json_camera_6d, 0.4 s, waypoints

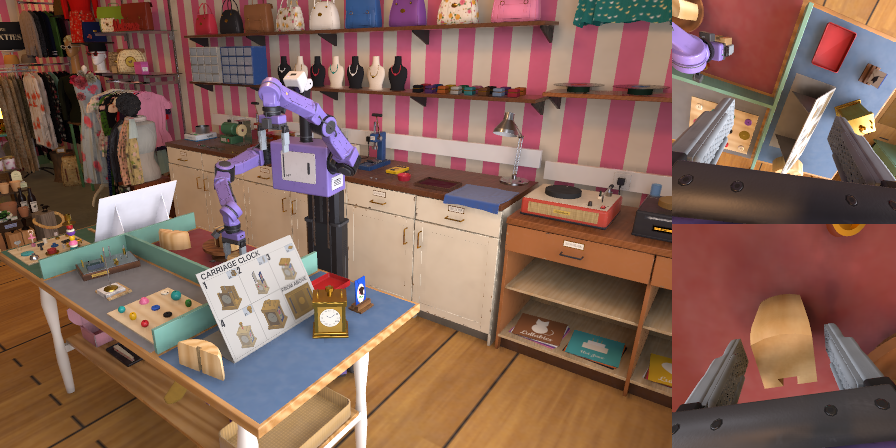R -433 144 2118, 2 94 35, -85 -17 50, 77. L -232 -287 1847, 2 94 35, 86 16 -48, 94. Base. Camera 934, -2 -94 -35
{"right": {"position": [-0.433, 0.144, 2.118], "rotation": [-0.525, 0.305, -0.794, -0.851, -0.168, 0.498], "gripper": 0.077}, "left": {"position": [-0.232, -0.287, 1.847], "rotation": [0.509, -0.307, 0.804, 0.860, 0.160, -0.484], "gripper": 0.094}, "base": [0.000, 0.000, 0.000]}

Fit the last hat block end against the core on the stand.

{"right": {"position": [-0.434, 0.141, 2.118], "rotation": [-0.526, 0.305, -0.794, -0.851, -0.167, 0.499], "gripper": 0.038}, "left": {"position": [-0.232, -0.287, 1.847], "rotation": [0.509, -0.307, 0.804, 0.861, 0.160, -0.483], "gripper": 0.094}, "base": [0.000, 0.000, 0.000]}
